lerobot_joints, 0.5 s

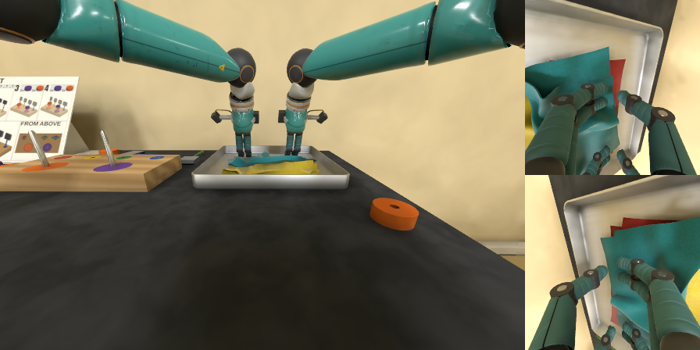R joints 104 36 -74 60 62 -64 -127, 750 -88 43, 54 0 -84, -84 0 -54, 13, tips 0 -16 146, 12 14 146, -12 15 146. L joints 107 31 -77 57 -117 65 55, 744 53 42, 53 1 -85, 85 -3 53, 12, tips 0 15 145, 12 -14 146, -12 -14 146. Torso joints 407. Base. Head 0 20. Camera 192 0 156, 94 0 -34, 0 -100 0
{"right_j1.pos": 104.3, "right_j2.pos": 35.8, "right_j3.pos": -74.1, "right_j4.pos": 59.8, "right_j5.pos": 62.0, "right_j6.pos": -64.5, "right_j7.pos": -126.9, "right_grip.pos": 10, "right_thumb_x.pos": 0.0, "right_thumb_y.pos": -15.5, "right_thumb_z.pos": 145.6, "right_index_x.pos": 11.5, "right_index_y.pos": 14.2, "right_index_z.pos": 146.5, "right_middle_x.pos": -11.5, "right_middle_y.pos": 14.7, "right_middle_z.pos": 146.4, "left_j1.pos": 107.0, "left_j2.pos": 31.1, "left_j3.pos": -77.4, "left_j4.pos": 56.9, "left_j5.pos": -117.1, "left_j6.pos": 65.0, "left_j7.pos": 54.6, "left_grip.pos": 10, "left_thumb_x.pos": 0.0, "left_thumb_y.pos": 15.4, "left_thumb_z.pos": 145.5, "left_index_x.pos": 11.5, "left_index_y.pos": -14.0, "left_index_z.pos": 146.4, "left_middle_x.pos": -11.5, "left_middle_y.pos": -14.3, "left_middle_z.pos": 146.5, "t1.pos": 406.8, "forward.pos": 0.0, "left.pos": 0.0, "turn_left.pos": 0.0, "pan.pos": 0.0, "tilt.pos": 20.1}

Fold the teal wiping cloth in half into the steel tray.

{"right_j1.pos": 103.9, "right_j2.pos": 35.5, "right_j3.pos": -74.2, "right_j4.pos": 59.5, "right_j5.pos": 61.7, "right_j6.pos": -64.0, "right_j7.pos": -126.8, "right_grip.pos": 11, "right_thumb_x.pos": 0.0, "right_thumb_y.pos": -16.1, "right_thumb_z.pos": 145.6, "right_index_x.pos": 11.5, "right_index_y.pos": 14.3, "right_index_z.pos": 146.3, "right_middle_x.pos": -11.5, "right_middle_y.pos": 15.1, "right_middle_z.pos": 147.0, "left_j1.pos": 106.7, "left_j2.pos": 30.9, "left_j3.pos": -77.5, "left_j4.pos": 56.7, "left_j5.pos": -117.2, "left_j6.pos": 64.7, "left_j7.pos": 54.6, "left_grip.pos": 10, "left_thumb_x.pos": 0.0, "left_thumb_y.pos": 15.9, "left_thumb_z.pos": 146.1, "left_index_x.pos": 11.5, "left_index_y.pos": -14.3, "left_index_z.pos": 146.5, "left_middle_x.pos": -11.5, "left_middle_y.pos": -14.8, "left_middle_z.pos": 147.0, "t1.pos": 406.8, "forward.pos": -0.1, "left.pos": 0.2, "turn_left.pos": 0.0, "pan.pos": 0.0, "tilt.pos": 20.1}
